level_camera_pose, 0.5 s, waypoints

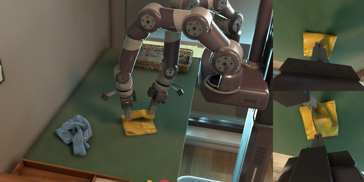R 85 883 1252, -30 95 -3, -19 -2 98, 3. L -20 887 1231, 10 99 12, -17 -10 98, 3. Base. Camera 1744, 1 53 85, 100 -2 0
R521721563470595497481498598003 L495722558510599512483490598003 B500500500

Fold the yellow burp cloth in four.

R522729556469595498481495598000 L496730550511598517483485597001
